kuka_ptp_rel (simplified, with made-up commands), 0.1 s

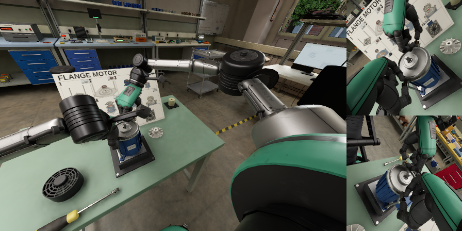R joints -67 144 68 73 143 -79 -91, 523 -131 162, 0 1 -100, -46 89 1, 3, tips 18 33 107, 18 60 107, 6 43 74, -10 40 66, -21 39 59. L joints 86 23 -78 119 45 -97 81, 438 -43 161, 1 -1 -100, -99 11 -1, 4, tips 17 -33 106, 18 -60 107, 6 -43 71, -10 -40 64, -21 -39 58. Torso joints 230. Base. Head -33 32. Camera 137 -50 492, 62 -47 -63, -55 -83 8

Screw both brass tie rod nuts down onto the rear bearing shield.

R: PTP_REL {A1 0.00, A2 0.09, A3 -0.09, A4 -0.16, A5 0.09, A6 -0.03, A7 -0.10}
R: GRIP(0.0)
L: PTP_REL {A1 -0.02, A2 -0.02, A3 0.00, A4 -0.09, A5 0.00, A6 0.04, A7 -0.05}
L: GRIP(0.0)
